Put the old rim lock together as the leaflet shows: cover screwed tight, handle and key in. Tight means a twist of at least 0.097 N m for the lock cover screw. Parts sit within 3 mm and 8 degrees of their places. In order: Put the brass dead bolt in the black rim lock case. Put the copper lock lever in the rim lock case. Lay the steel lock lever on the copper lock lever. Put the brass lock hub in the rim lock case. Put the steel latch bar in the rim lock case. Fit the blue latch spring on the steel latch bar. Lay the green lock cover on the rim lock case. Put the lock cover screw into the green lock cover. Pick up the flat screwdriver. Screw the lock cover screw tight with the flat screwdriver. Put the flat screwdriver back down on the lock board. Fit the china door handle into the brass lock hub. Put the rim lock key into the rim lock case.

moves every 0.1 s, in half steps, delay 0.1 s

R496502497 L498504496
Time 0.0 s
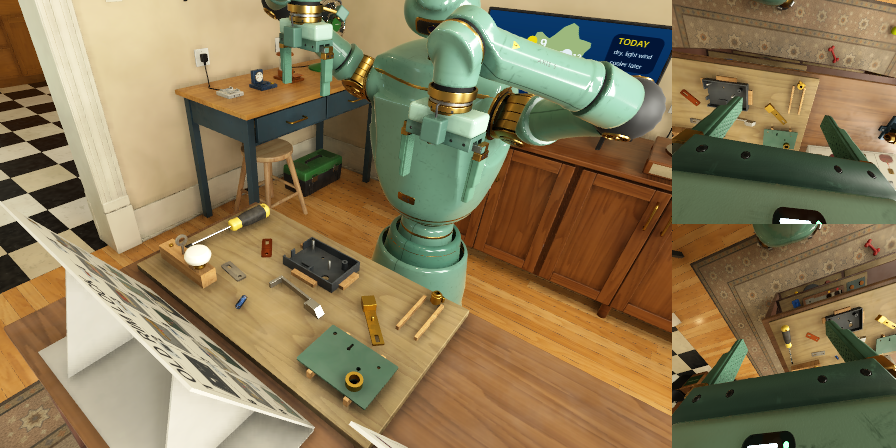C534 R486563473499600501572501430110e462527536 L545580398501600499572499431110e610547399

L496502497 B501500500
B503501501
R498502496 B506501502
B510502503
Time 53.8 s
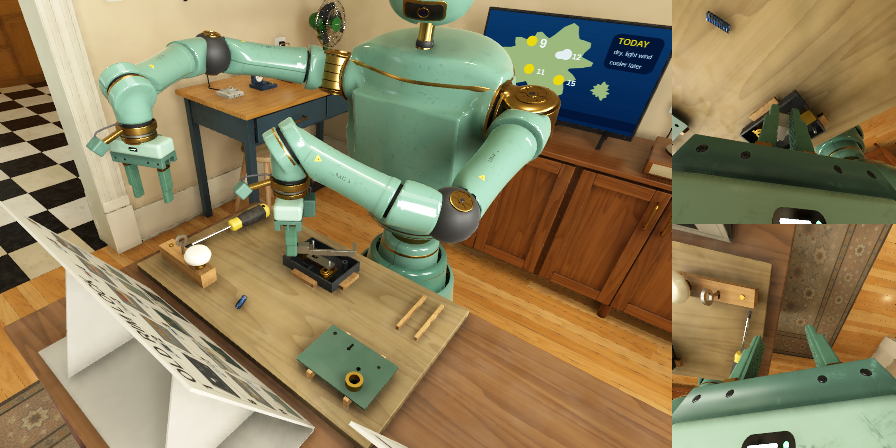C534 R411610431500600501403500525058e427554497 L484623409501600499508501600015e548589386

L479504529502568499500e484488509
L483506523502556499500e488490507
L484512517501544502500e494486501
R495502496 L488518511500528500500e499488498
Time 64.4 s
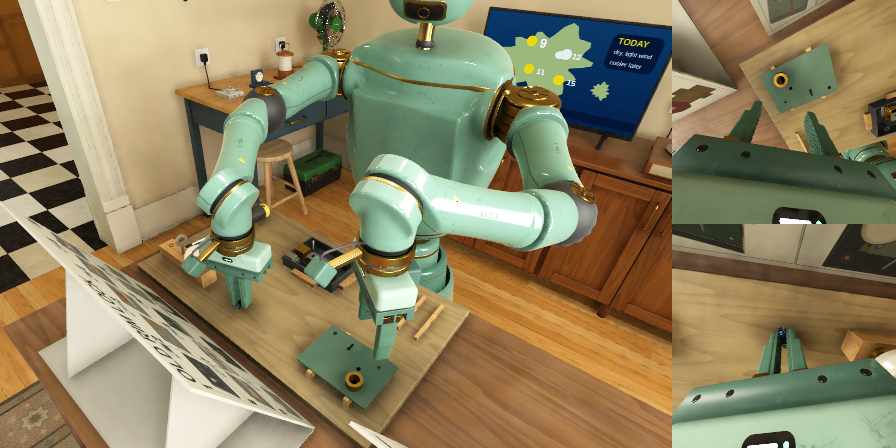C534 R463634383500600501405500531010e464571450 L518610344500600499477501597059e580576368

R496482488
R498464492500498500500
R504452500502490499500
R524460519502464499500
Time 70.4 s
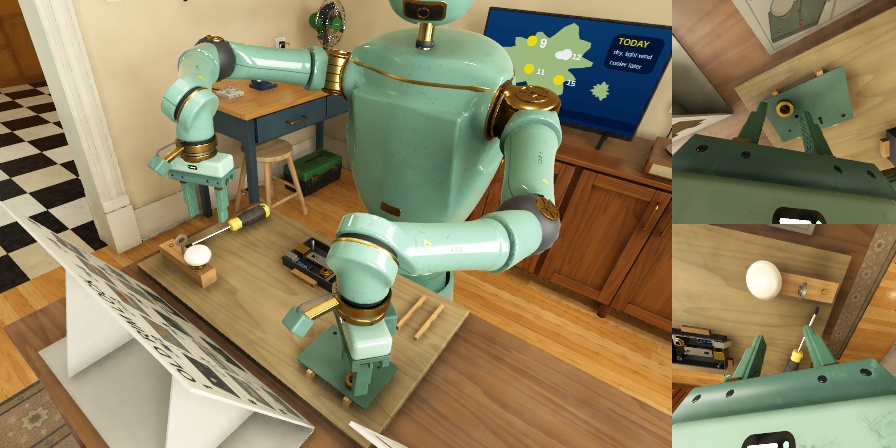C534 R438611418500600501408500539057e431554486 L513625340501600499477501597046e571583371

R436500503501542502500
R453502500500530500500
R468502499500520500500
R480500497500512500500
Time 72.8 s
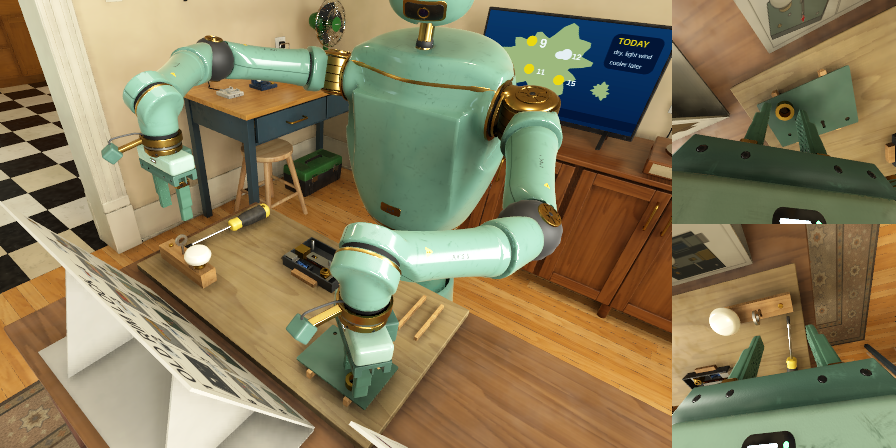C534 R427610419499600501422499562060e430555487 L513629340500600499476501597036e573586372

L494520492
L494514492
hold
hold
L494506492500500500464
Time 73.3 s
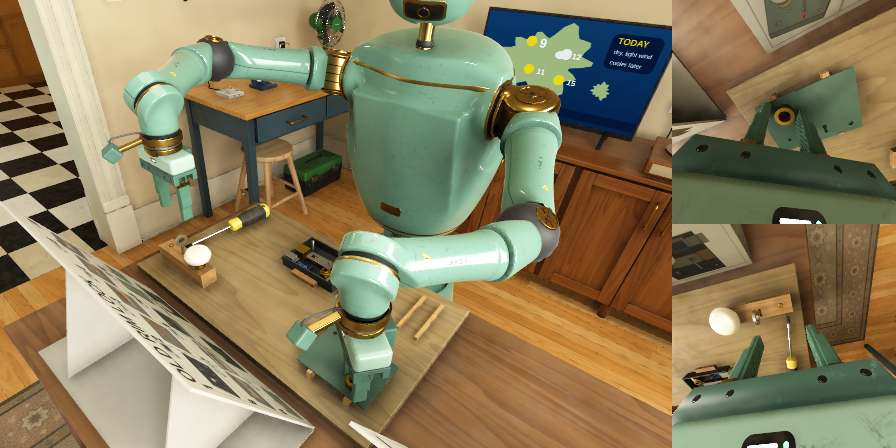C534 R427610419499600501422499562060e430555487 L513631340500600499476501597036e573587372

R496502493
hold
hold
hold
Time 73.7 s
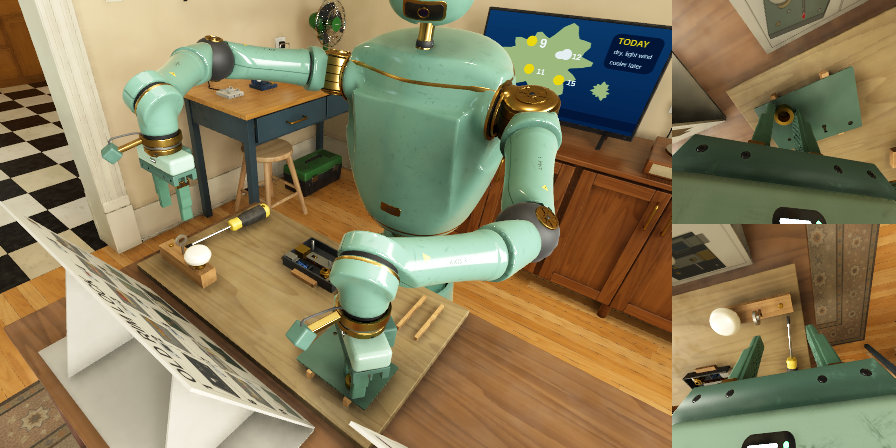C534 R427610419499600501422499562060e430555487 L513631340500600499477501597025e573587372

hold
L495496491
L494484494
L493464504
L492454518
L486466551
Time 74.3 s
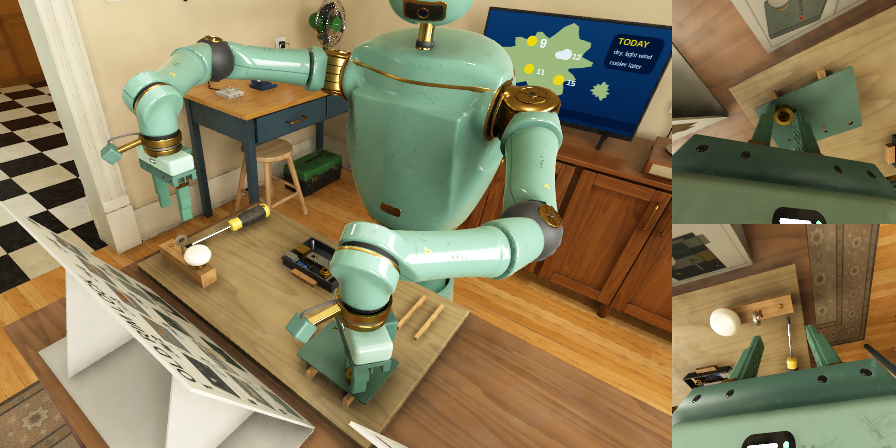C534 R427610419499600501422499562060e430554487 L513625342500600499476501597025e574584371

L482486580502500499500
L479500595
L479504600
L479504600
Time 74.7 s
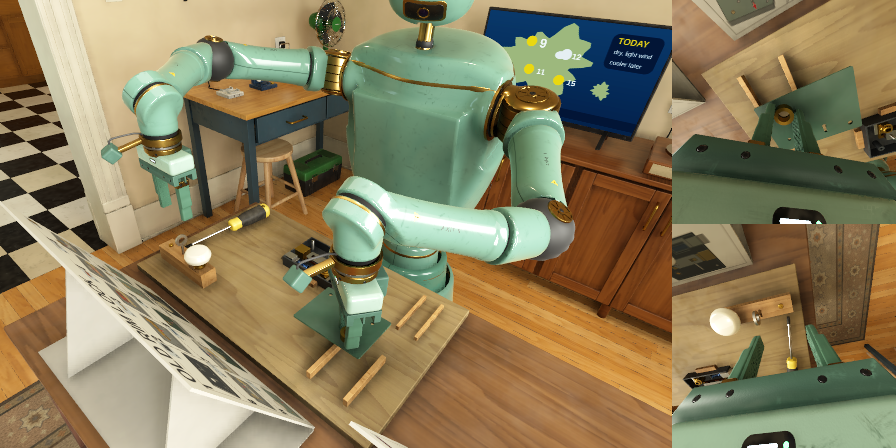C534 R427610419499600501422499562060e430555487 L510622360500600498476502597025e577584370

L480502599
L480502599
L480502597e485486501
L478502591
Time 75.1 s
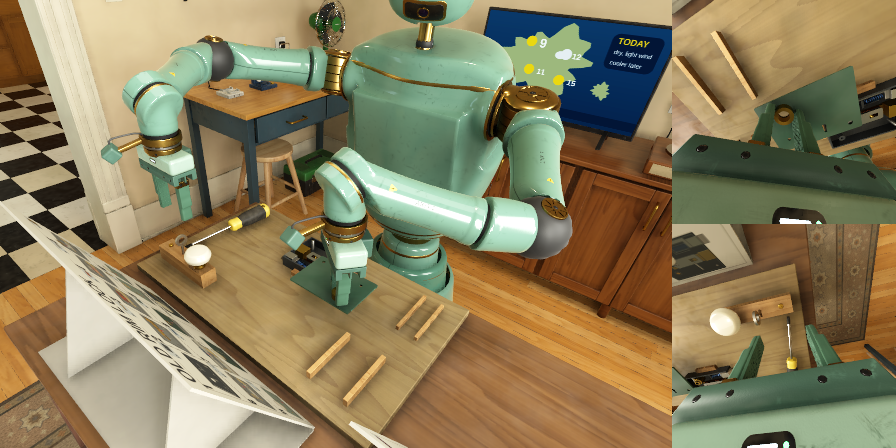C534 R427610419499600501422499562060e430554487 L506622382499600498476502597025e573584371

L482504580502500499500
L484506563
L487512548
L491516525
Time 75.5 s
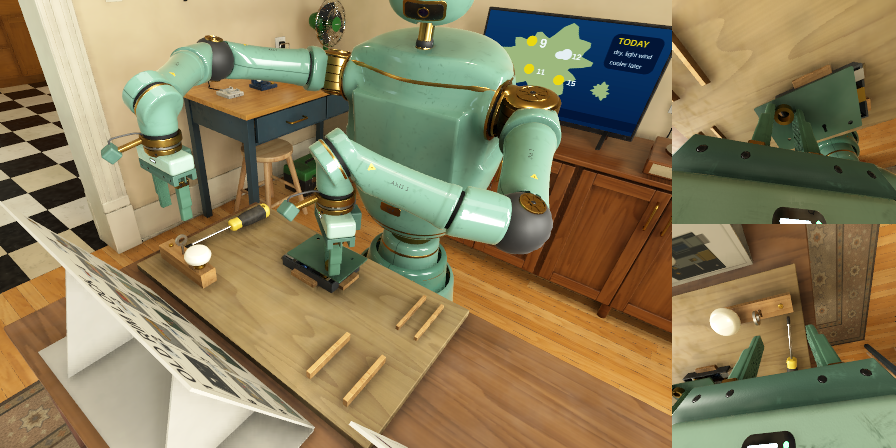C534 R427610419499600501422499562060e430554487 L503623398500600498476502597025e567583373

L494516510
L496512500
L496508497
hold
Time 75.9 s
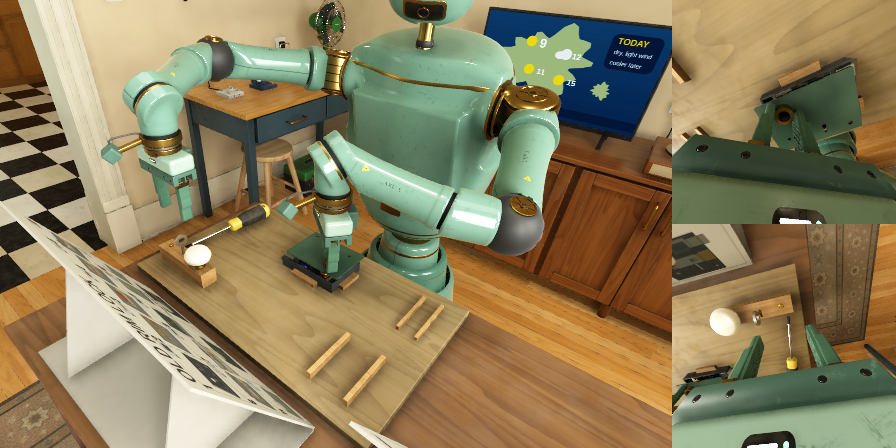C534 R427610419499600501422499562060e430554487 L503626401500600499476501597025e567585374

hold
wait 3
L494500497
hold
hold
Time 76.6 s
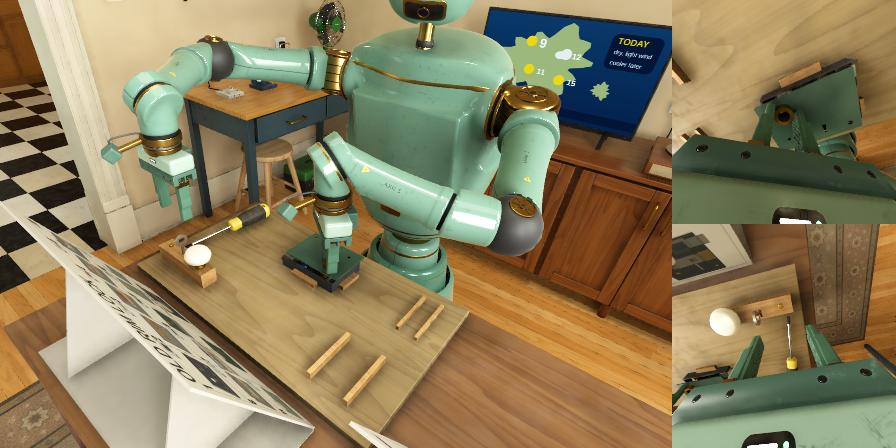C534 R427610419499600501422499562060e430554487 L502626400500600499476501597025e567585374

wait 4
L489506501503500501500
L483510502504502500500
L485508501
L491506500
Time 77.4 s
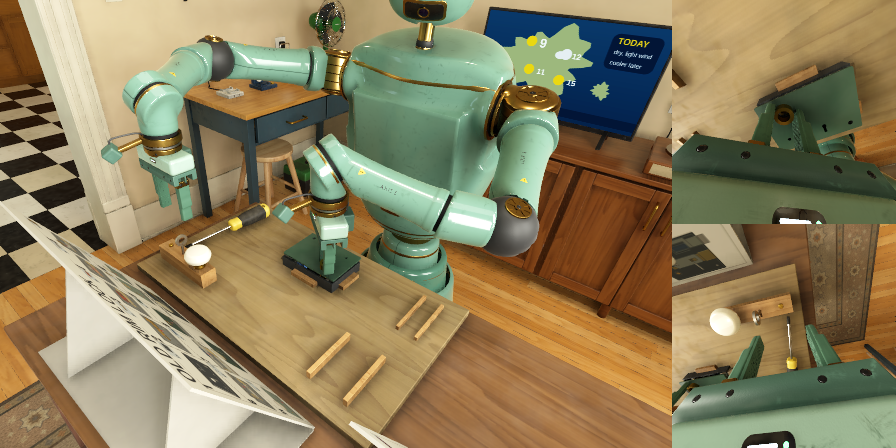C534 R426610419499600501422499562060e430554487 L501627401500600500477500597025e565586375

hold
hold
hold
L496506497
L496508497500498500500
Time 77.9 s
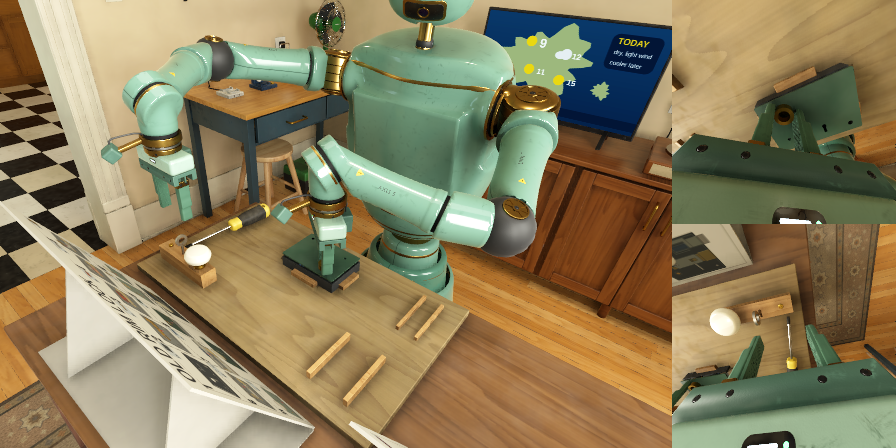C534 R427610419499600501422499562060e430554487 L501628401500600500477500597025e565587375

L496510497
L496508497501498502500
L496506497
hold
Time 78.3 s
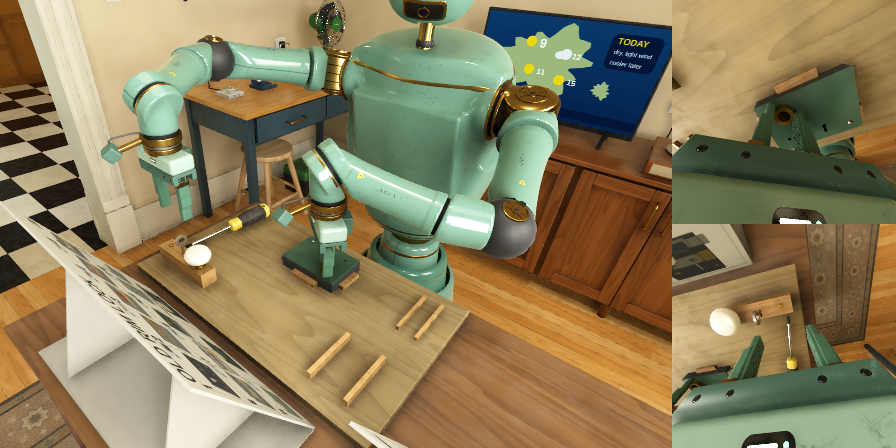C534 R427610419499600501422499562060e430554487 L501629401500600500476500597025e566588375

hold
L496506497500500500511
L496504497
hold
hold
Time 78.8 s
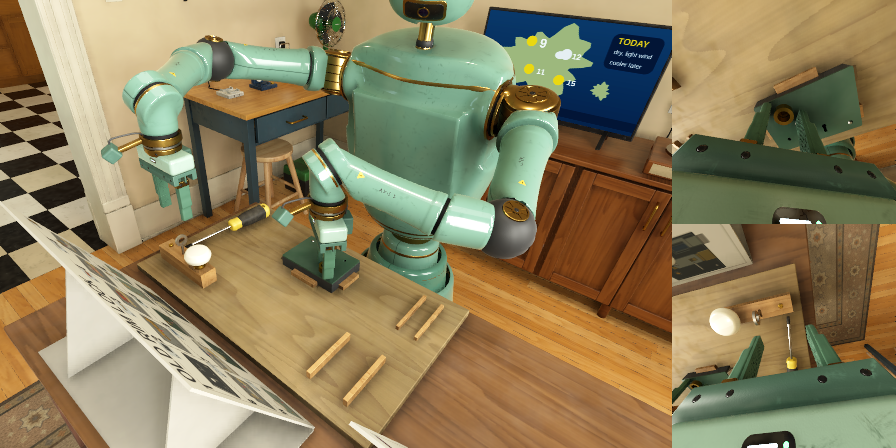C534 R427610419499600501422499562060e430555487 L501629401500600500476500597036e566588375

hold
R492506489499500498492 L496492497
R485512481499500498475 L496478497
R479528473 L498458496
R477542469 L503444494500500500503
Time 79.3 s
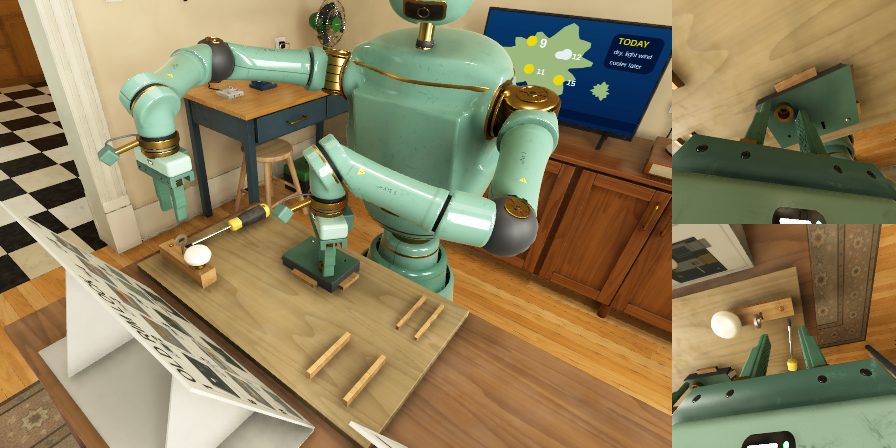C534 R425612417500600501422500562035e432556484 L501625401500600500476500597036e565583374

R482542475 L523444476
R491534487 L549454456502500499505
R494524492 L572470439
R496518493 L583488430500500500504e604482474
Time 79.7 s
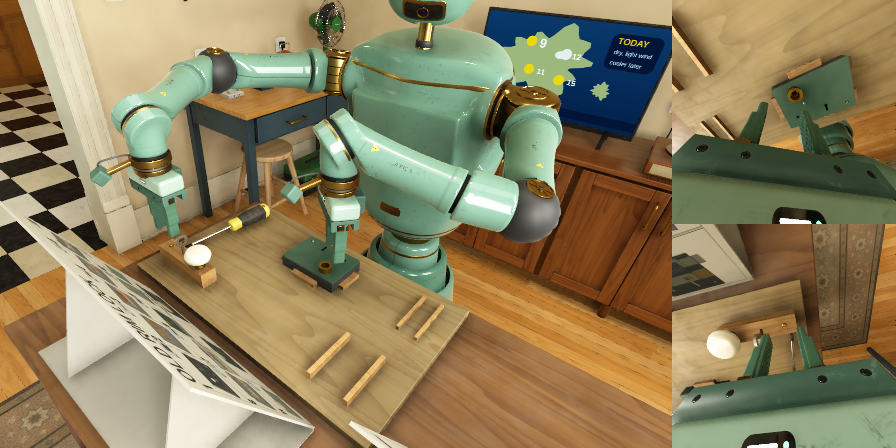C534 R423619414500600501422500562035e433560481 L509613395499600500476500597044e576575369

R496512493 L584496428e609490483
R494508494 L584498428502500499505e610488489
L585498430
L586498427499500498503
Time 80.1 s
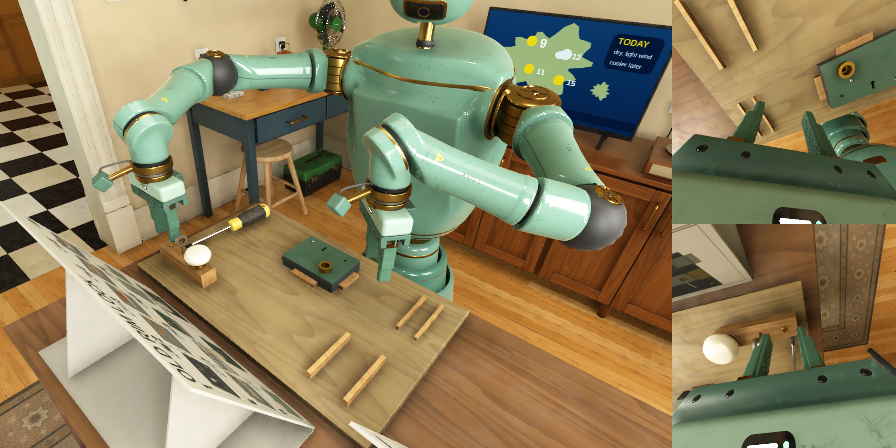C534 R422621414500600501422500562035e433561481 L528611380499600500476499597053e597576366

L579498431
L570498440
L557500449
L544500458500500500503
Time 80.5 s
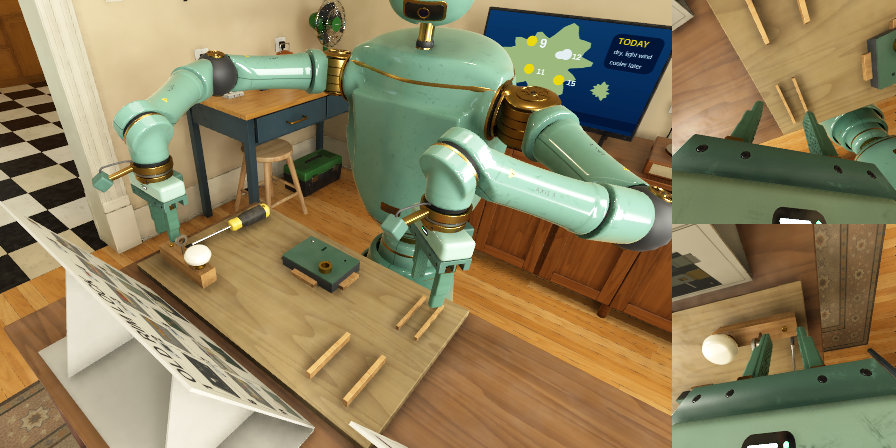C534 R423621414500600501422500562035e433561481 L543610368499600500476500597056e610576367

L530500471
L521502480
L510502485
L503502489
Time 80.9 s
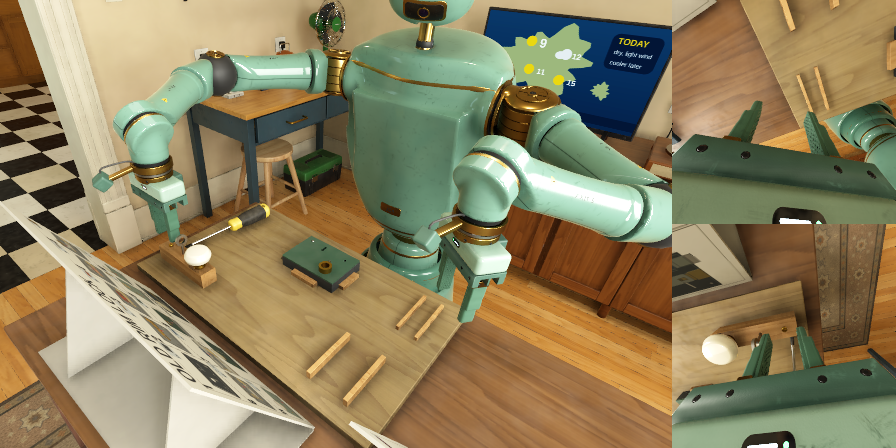C534 R422621414500600501422500562035e433561481 L551610361499600500476500597059e618575369

hold
hold
L498502496
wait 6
R495514496502500499487
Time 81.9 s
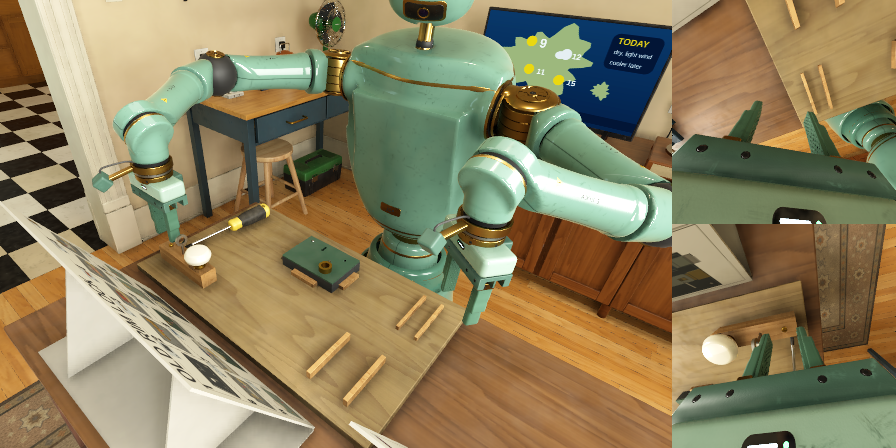C534 R422621414500600501422500562035e433561481 L552610360500600500476500597059e618575369

R495524496502502499483
R496526493
R496524493502500499500
R495522496
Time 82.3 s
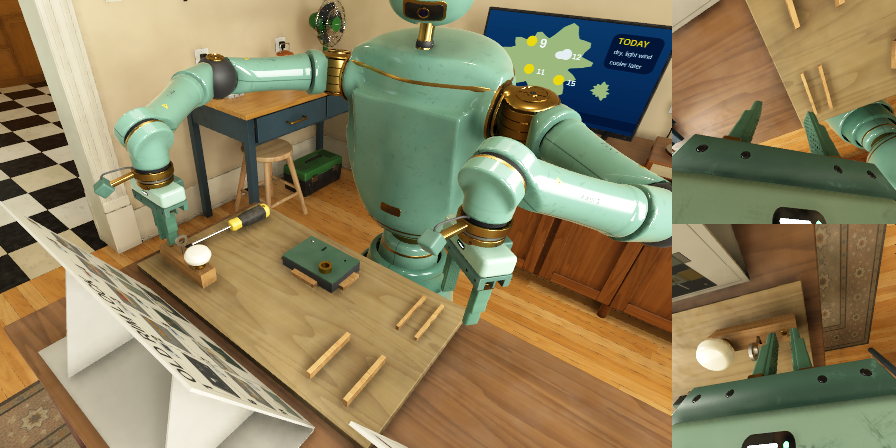C534 R422625414500600501422499563018e433564480 L552610360500600500476500597059e618575369

R495520496
hold
R496506493
R496504493500500500482
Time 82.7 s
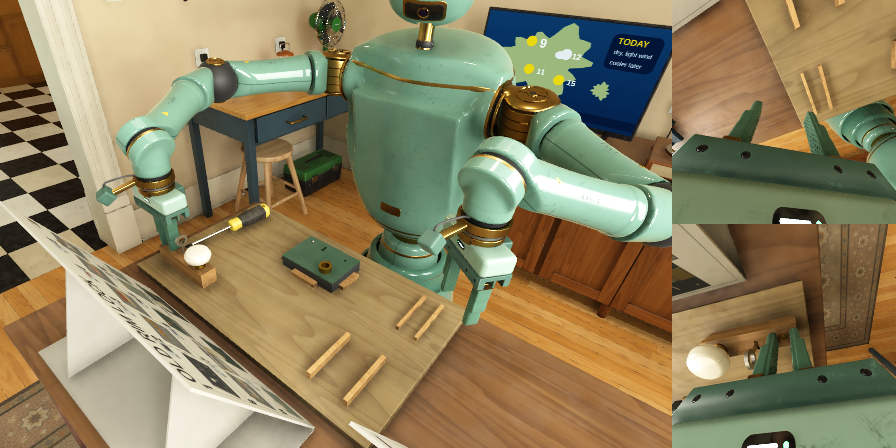C534 R422628414501600502422499563018e433565480 L552610360500600500476500597059e618575369

hold
hold
hold
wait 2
R494492494
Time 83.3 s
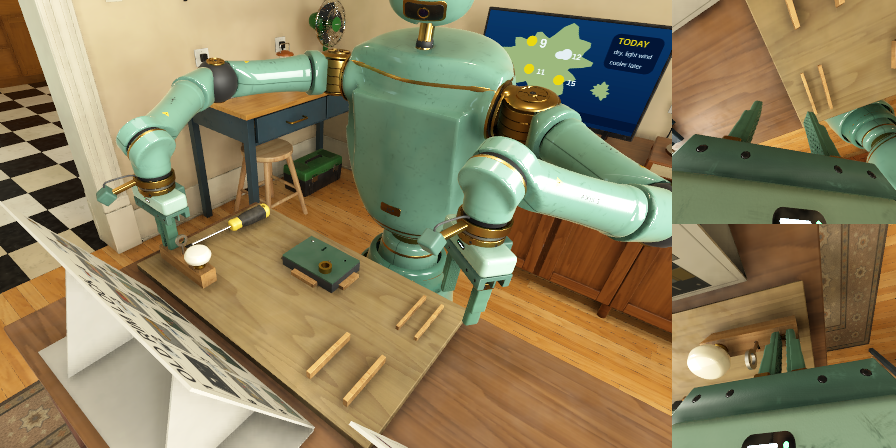C534 R423628414500600502422499563008e433565480 L552610360500600500476500597059e618575369

R494476494
R496456493
R499442494
R509434495502498499500
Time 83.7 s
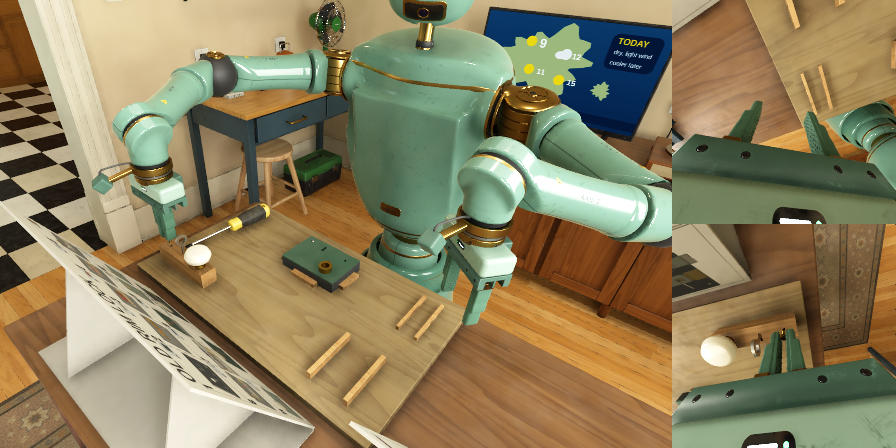C534 R423618414500600501422499563008e433560481 L552610360500600500476500597059e618575369

R524432494502496499500
R557456492500492500500
R587486489500486500500
R601500489502484499500
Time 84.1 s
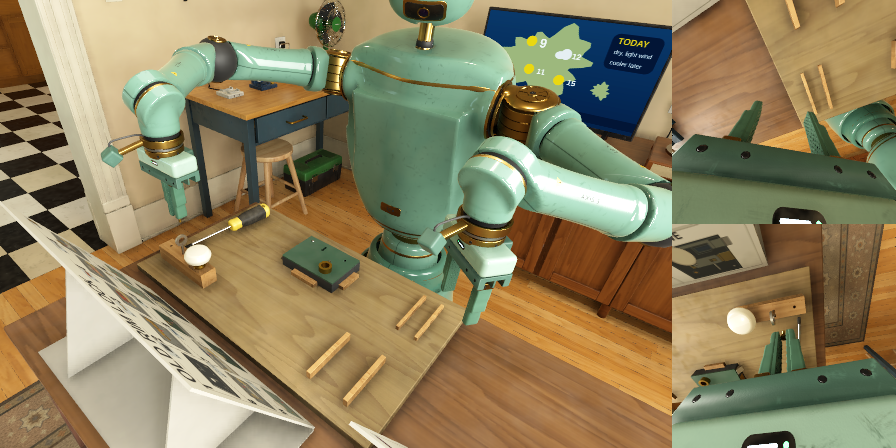C534 R432608414500600501419499559008e433554481 L552610360500600500476500597059e618575369

R604504490502484499500
R604504492501486497500e502494499
R606504491501486497500
R608504490499484498500
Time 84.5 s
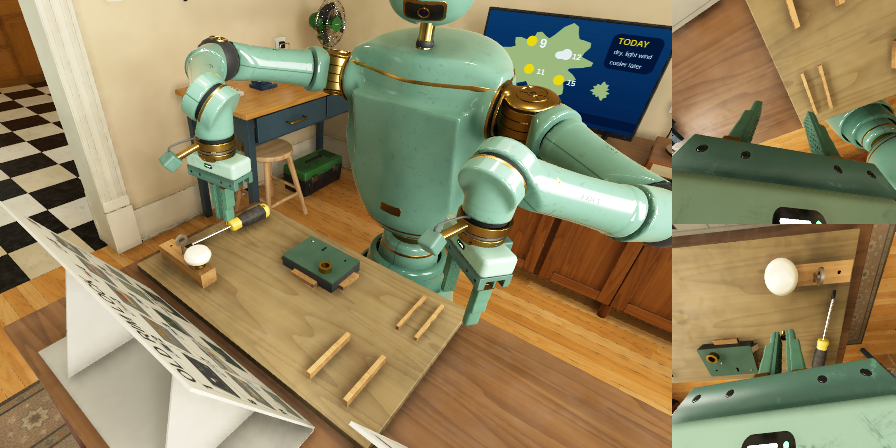C534 R458608412500600502412499548008e436553477 L552610360500600500476500597059e618575369

R605504489499484498500
R604504490501484497500
R606504491502484499500
R605502489500486500500
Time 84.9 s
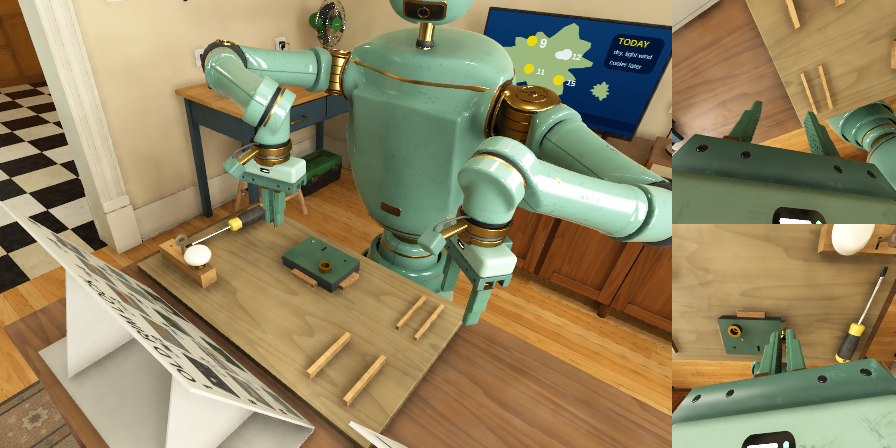C534 R482608410500600502407499537008e442553468 L552610360500600500476500597059e618575369

R606504491499486498500
R606508491501484497500
R597514491499486498500
R572532491499490498500
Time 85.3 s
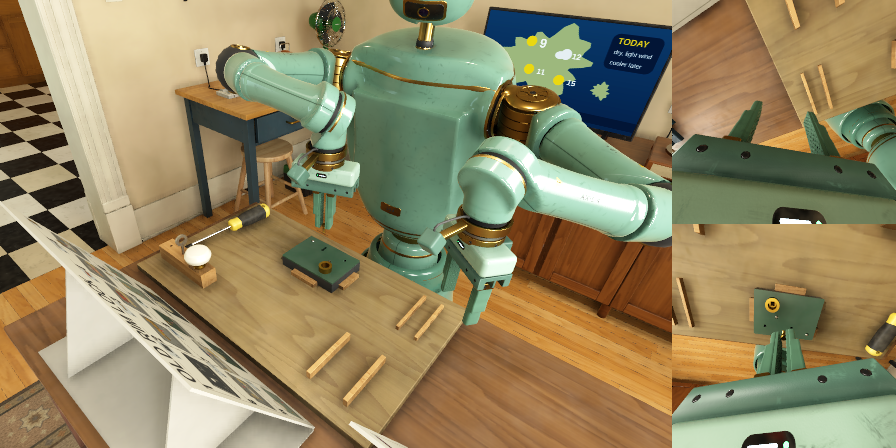C534 R505609409500600501404499527008e453554458 L552610360500600500476500597059e618575369

R542552493500494500500
R518556495
R502548495499498498500
R498536496
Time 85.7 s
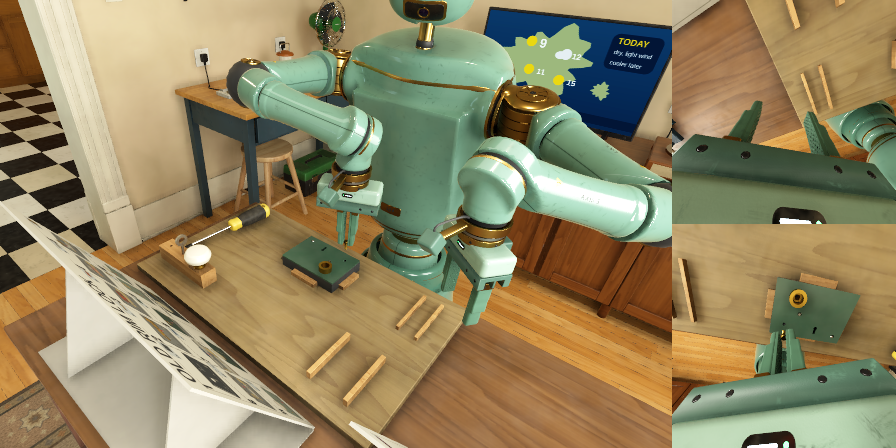C534 R510620409500600501403499524008e456560455 L552610360500600500476500597059e618575369

R498524496
R500516496
R500510496
hold
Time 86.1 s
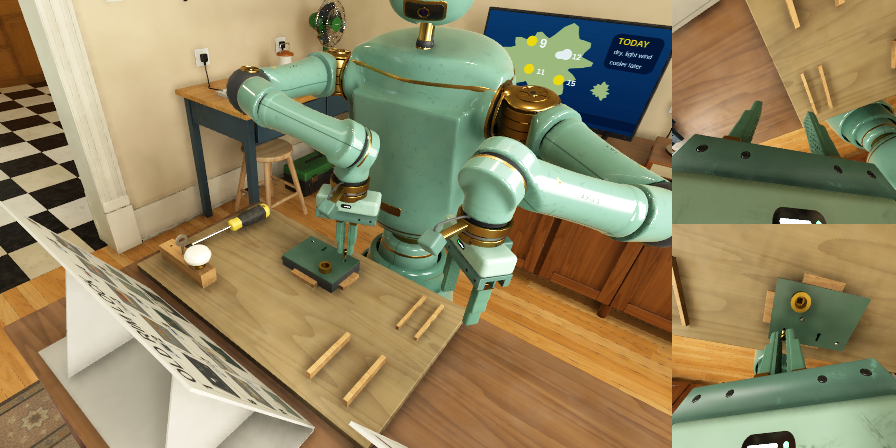C534 R510623408500600501403500524008e456563455 L552610360500600500476500597059e618575369

hold
hold
hold
hold
hold
R501502497
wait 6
R498506496
R496510497
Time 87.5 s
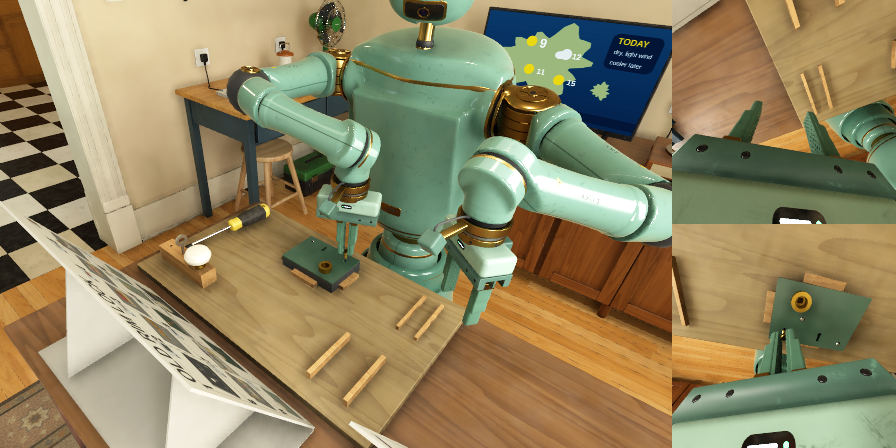C534 R510623409500600501403500524008e456563455 L552610360500600500476500597059e618575369

R496510497502502499500
R499508498
hold
hold
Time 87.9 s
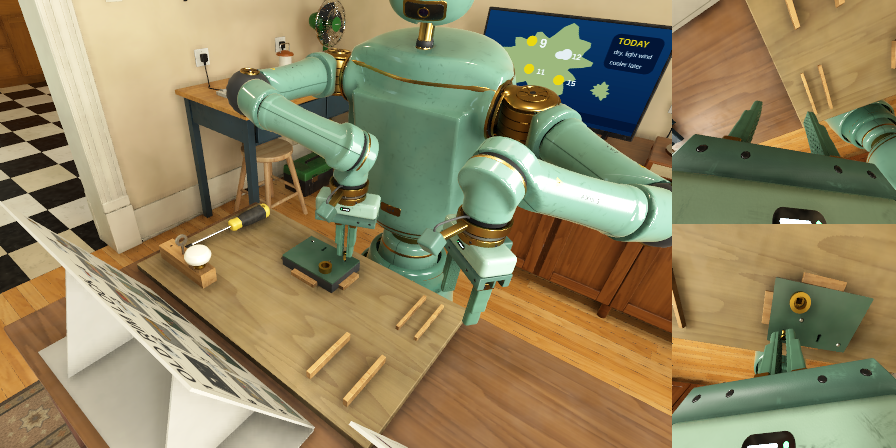C534 R510624409500600502403500524008e456564455 L552610360500600500476500597059e618575369

hold
R498506496500498500500
R498510496
R500512496
R500510496
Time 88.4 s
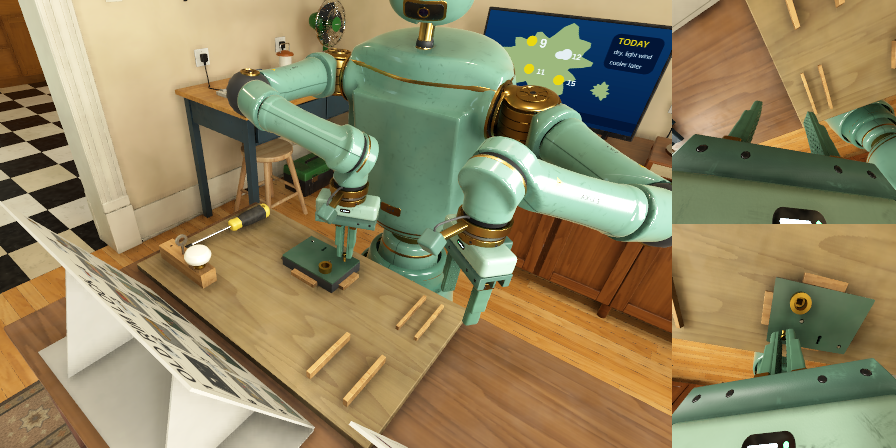C534 R510626409500600501403500524008e456564455 L552610360500600500476500597059e618575369

hold
hold
hold
R498508496
R498512496
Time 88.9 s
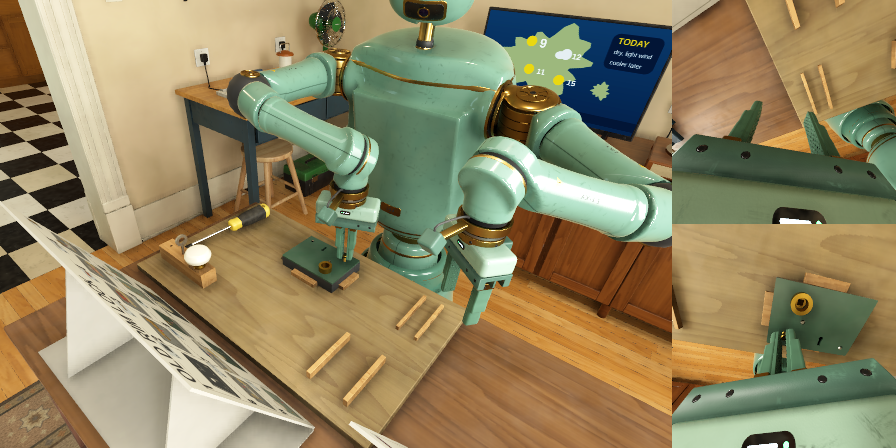C534 R510627409500600501403500523008e456565455 L552610360500600500476500597059e618575369

R498514496
R500514496
hold
hold
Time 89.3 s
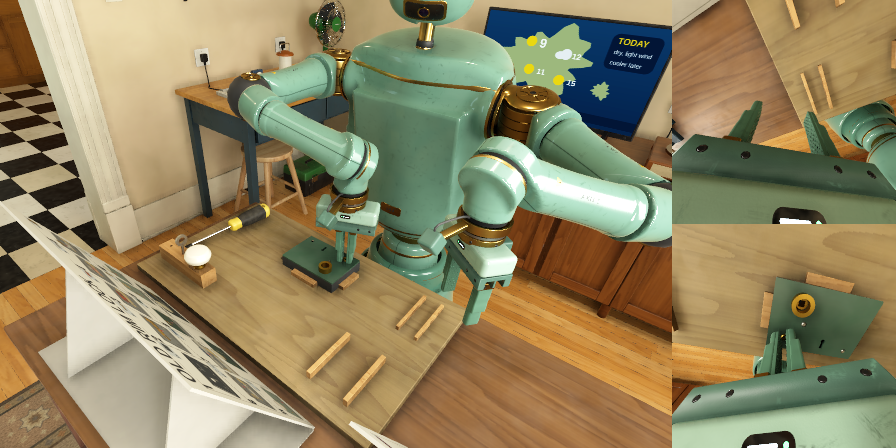C534 R510628409500600502403500524008e456566455 L552610360500600500476500597059e618575369

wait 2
R498504496500514500500
R498504496501528502500
R498504496501534502500e498504501
R498504496500536500500
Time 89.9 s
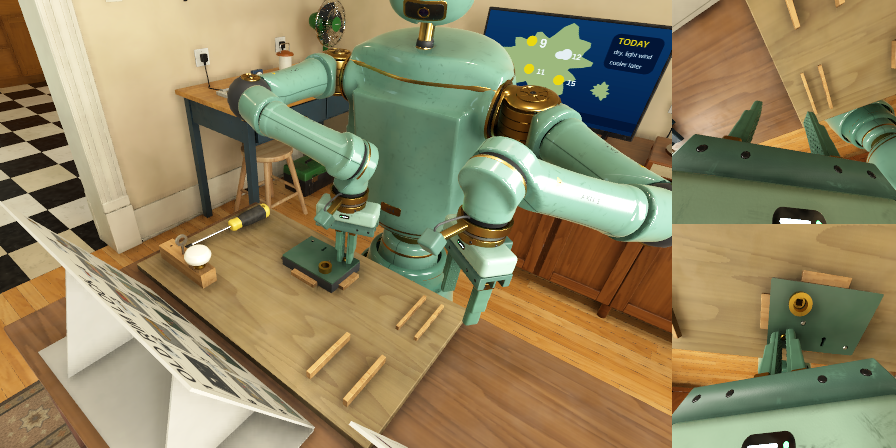C534 R510628409500600502407499536008e456567455 L552610360499600500476500597059e618575369

R498504496500534500500
R498504496500534500500
R498504496500534500500
R498504496500534500500
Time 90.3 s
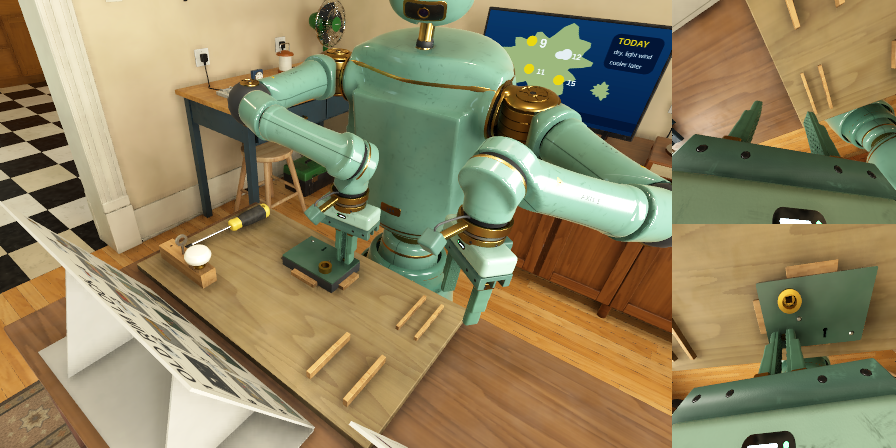C534 R510628409500600501420499559008e456570455 L552610360499600500476500597059e618575369

R498504496500534500500
R498504496500536500500
R498504496500534500500
R498504496500532500500
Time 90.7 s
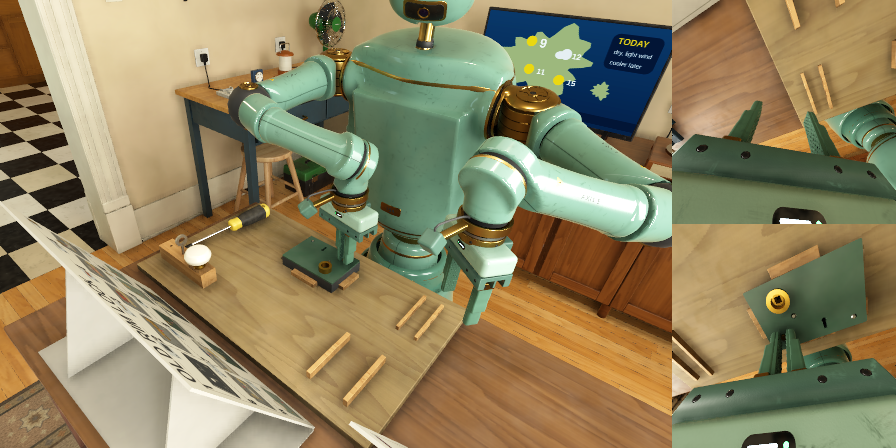C534 R510628409500600501438499579008e456571455 L552610360499600500476500597059e618575369

R498504496500520500500
hold
hold
R498502496501500502510
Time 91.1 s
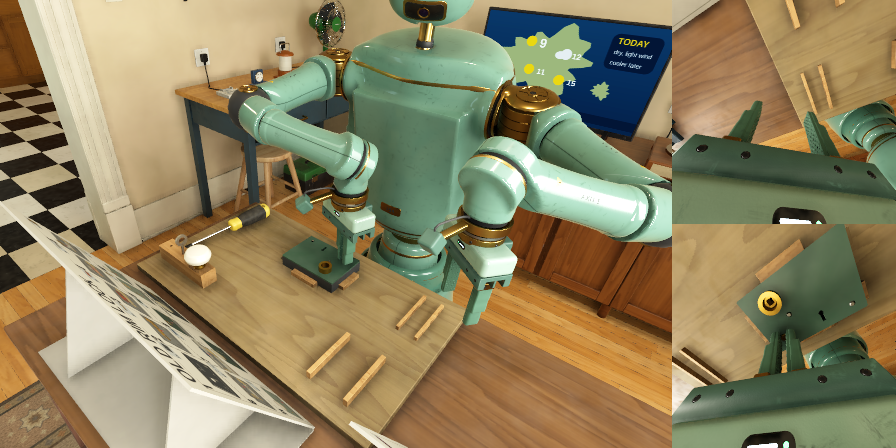C534 R510628409500600501448499585008e456572455 L552610360500600500476500597059e618575369

R498502496501500502508
hold
hold
hold
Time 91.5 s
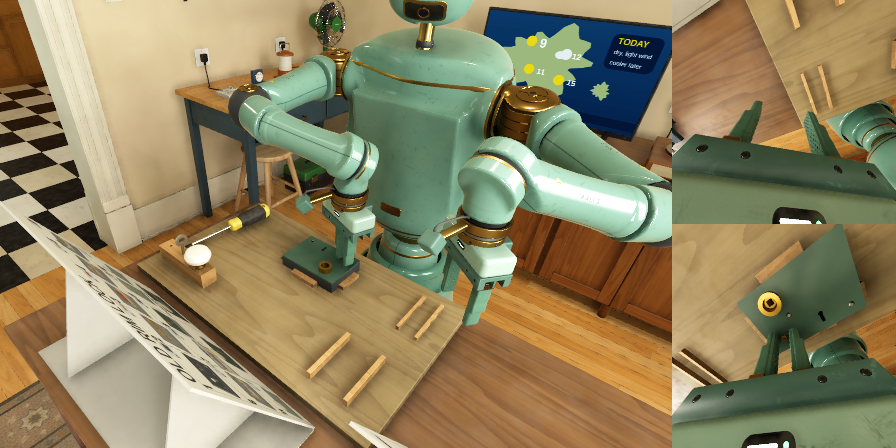C534 R510628409499600501448499585016e456572455 L552610360500600500476500597059e618575369

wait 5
R499490498
R497478499501496497503
R488468502501480497500
R475466509500462500503
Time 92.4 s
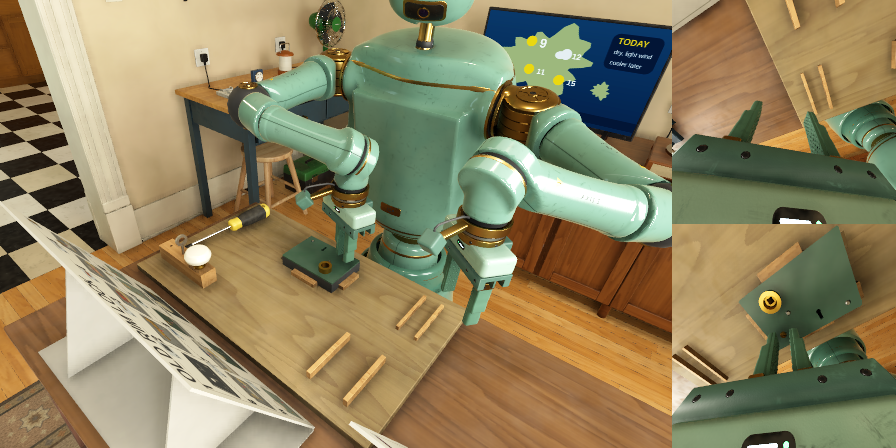C534 R510626409500600501447499585019e456570455 L552610360500600500476500597059e618575369

R462478518500442500500
R452494526502426499505
R448500526502420499500
R447502524500420500504
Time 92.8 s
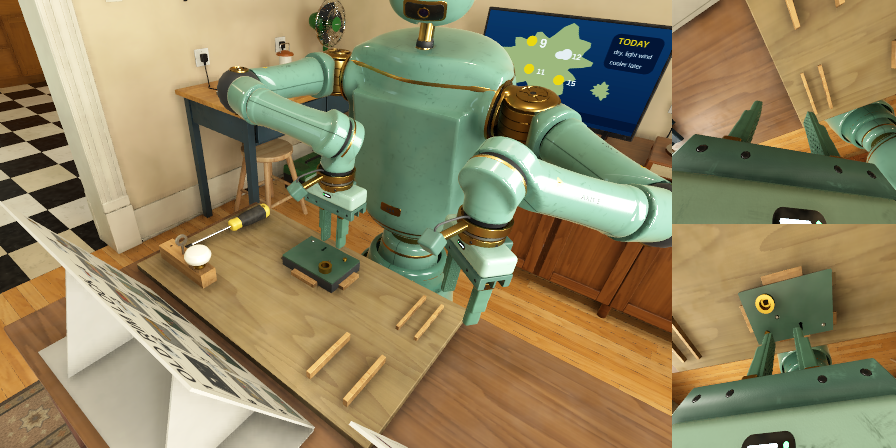C534 R501620414500600501413499550027e447562462 L552610360499600500476500597059e618575369

R450502525500420500500
R450502525501420497504
R448502526502420499500
R448504526500418500504
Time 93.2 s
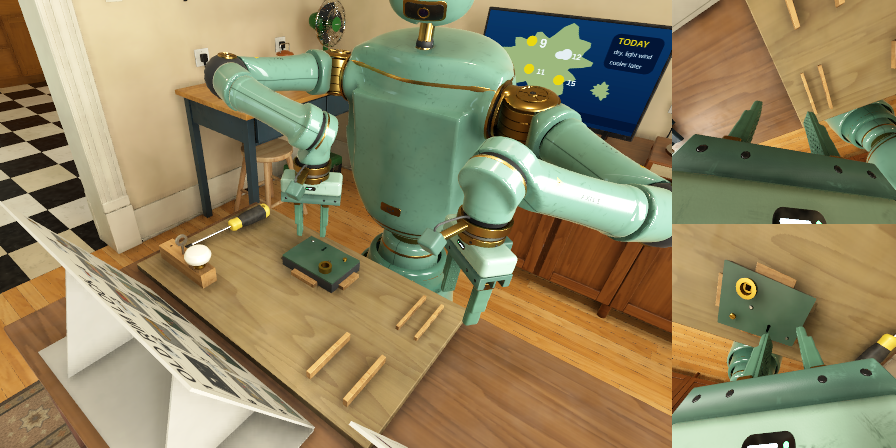C534 R490620420500600501400500491035e439558471 L552610360499600500476500597059e618575369

R450502525500418500500
R448502526502420499504
R447502524502418499500
R447504524500418500505
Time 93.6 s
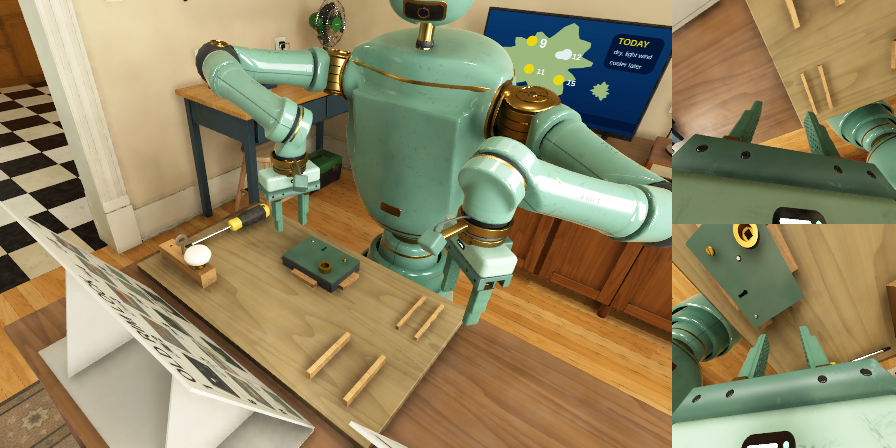C534 R479620427500600501424501436043e433554481 L552610360499600500476500597059e618575369

R448502526500418500500
R448502526502420499504
R448502526502420499500
R448502526500418500504
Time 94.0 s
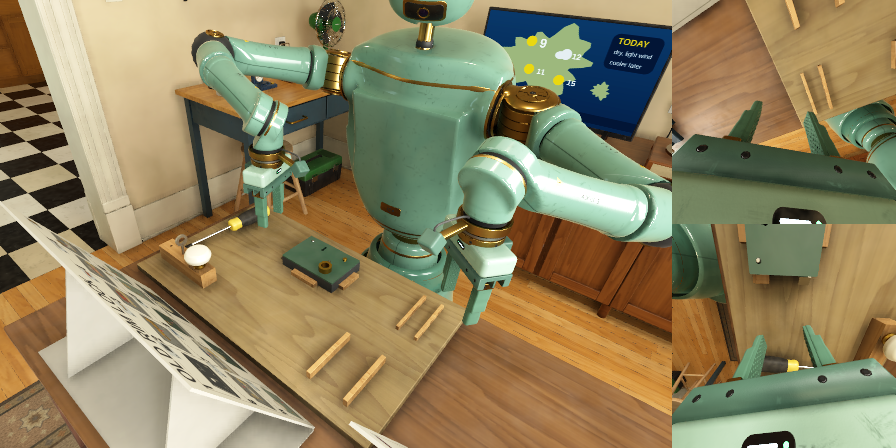C534 R468620433500600501475501403052e429551491 L552610360499600500476500597059e618575369

R448502526500418500500
R450502525502422499503
R452504521502426499500
R456506519500432500500
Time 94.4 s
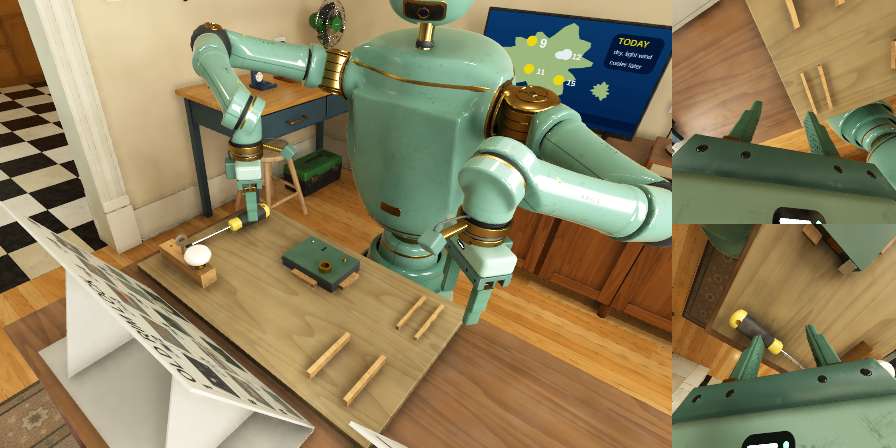C534 R459620439501600501527501404059e427549499 L552610360499600500476500597059e618575369

R464512517500446500500
R473518512501458502500
R482520505503474501500
R491520500502488499503
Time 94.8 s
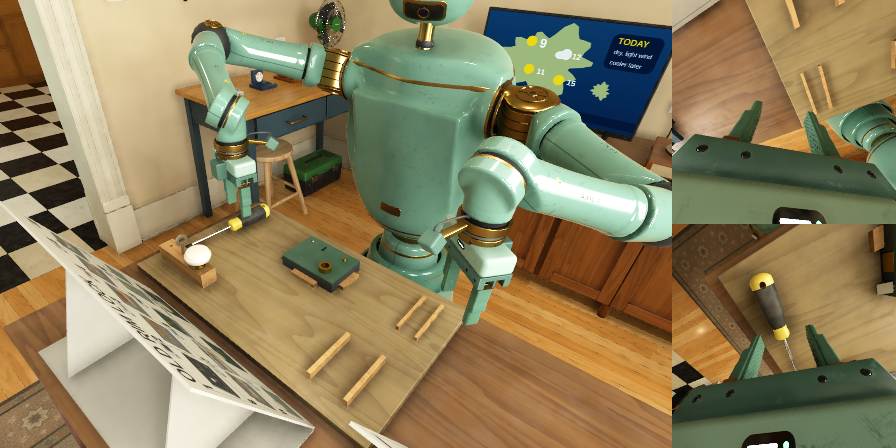C534 R451622443501600501565500424059e426549505 L552610361500600500476500597059e618575369

R495516498500496500500
R496510497
hold
R498504496
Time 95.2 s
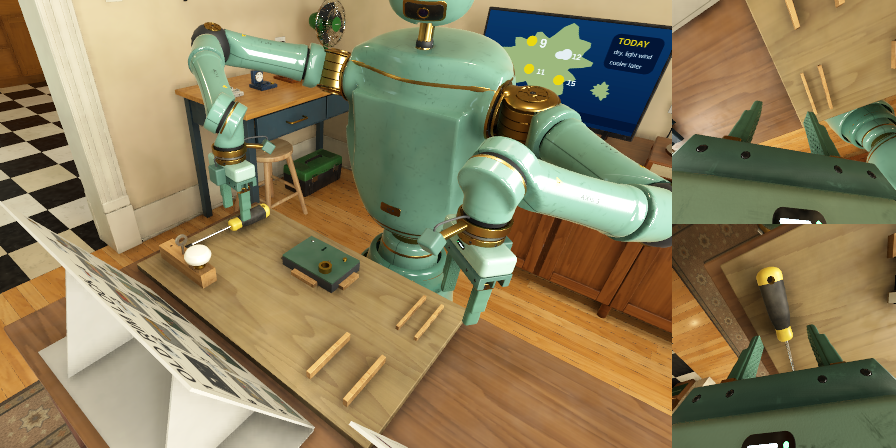C534 R450625444500600501569501428062e425550505 L552610360500600500476500597059e618575369

hold
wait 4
R496516497500500500487
R496532497500500500477
R496536497
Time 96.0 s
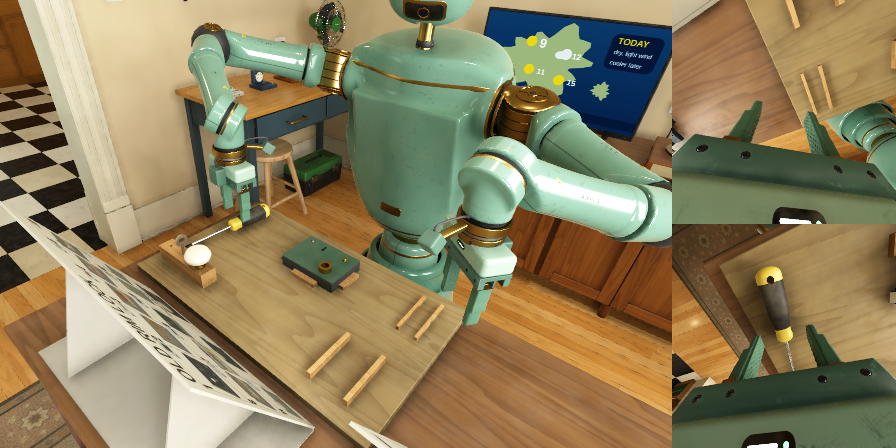C534 R450627444500600501569501428039e425552505 L552610360500600500476500597059e618575369

R495534496
R495530496
R498526496
hold
